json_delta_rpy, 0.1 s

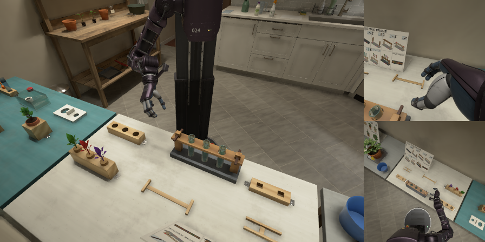R 441 -211 265, 37 46 -81, 80 -59 3, 50, tips 13 8 104, 20 71 105, 6 71 105, -9 34 55, -18 33 50. Base. Camera 1035 -156 724, -75 5 -66, 7 100 0

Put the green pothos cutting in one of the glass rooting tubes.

{"arm": {"position": {"x": -7.1, "y": -23.1, "z": -0.7}, "rotation": {"roll": 0.2, "pitch": 0.0, "yaw": -3.9}, "grip": 0.63}}
